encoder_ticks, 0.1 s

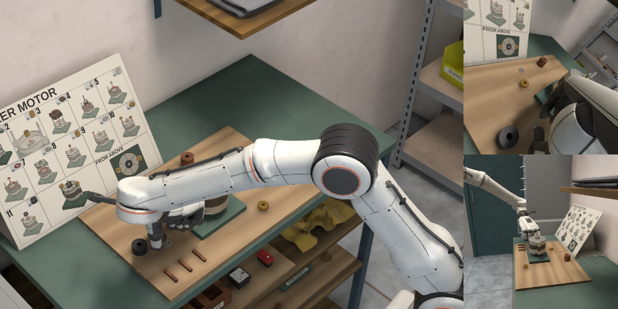R joints -25 32 90 -65 83 94, 655 116 34, 1 -3 -100, 27 -96 3, 7, tips 25 46 154, 25 87 156, 9 61 105, -14 57 93, -30 55 84. Torso joints 411. Camera -165 944 1325, 46 -59 -67, -78 -63 2
1768,2415,3075,1310,2995,3115,7,25,46,154,25,87,156,9,61,105,-14,57,93,-30,55,84,411

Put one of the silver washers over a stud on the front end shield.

1770,2414,3077,1314,2991,3116,7,26,47,154,25,87,156,9,61,105,-14,57,94,-30,55,84,411
